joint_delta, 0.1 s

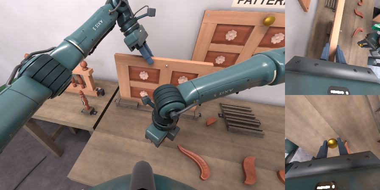R joints 103 25 -110 125 -95 74 51, 334 -63 94, 10 -2 -99, 75 -66 9, 31. L joints 87 2 -50 44 -90 98 -60, 574 -33 274, -13 -56 -82, -97 23 0, 20. Torso joints 345. Base. Head 0 42. Camera 113 0 500, 74 0 -67, 0 -100 0

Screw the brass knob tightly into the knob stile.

R580481499502454542481469 L501499500497500501499480 T499 B500500500 E500499
